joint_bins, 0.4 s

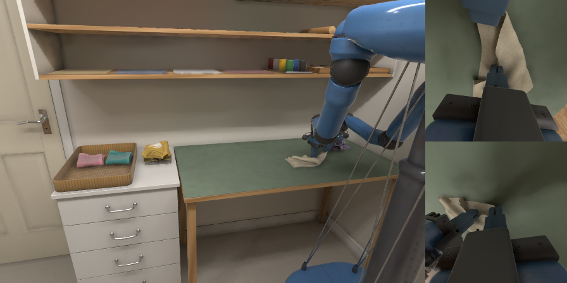R joints 3 17 82 27 -99 2, 543 -141 44, 1 45 -89, -1 -89 -45, 2. L joints -30 28 64 2 -96 -61, 517 -46 19, -7 0 -100, -100 2 7, 2. Torso joints 701. Base. Camera -646 844 620, 91 -20 -36, -21 -98 2

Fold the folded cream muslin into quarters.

123 128 138 125 121 136 8 132 115 158 137 125 139 0 128 128 128 128
